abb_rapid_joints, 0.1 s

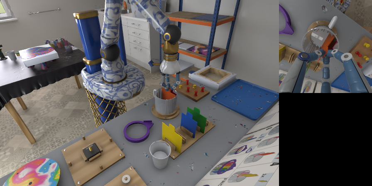R joints -10 15 2 115 -1 51 -74, 441 82 135, -2 0 -100, 6 100 -1, 3, tips 0 -10 146, 7 6 145, -7 6 145. Torso joints 508. Camera 887 -426 570, -66 49 -56, 63 77 -7
MoveAbsJ [-10.5,14.7,2.0,114.9,-0.7,51.3,-73.7], vmax, fine, tool0;
g_MoveTo 3.3;
Set_thumb [0.0,-10.0,146.4];
Set_index [7.2,6.3,145.3];
Set_middle [-6.8,6.5,145.3];
Set_torso [507.9];

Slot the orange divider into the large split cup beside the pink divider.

MoveAbsJ [-10.5,14.2,2.0,114.5,-0.7,52.3,-73.8], vmax, fine, tool0;
g_MoveTo 6.3;
Set_thumb [0.0,-12.0,145.4];
Set_index [9.2,7.3,144.3];
Set_middle [-8.8,7.5,144.3];
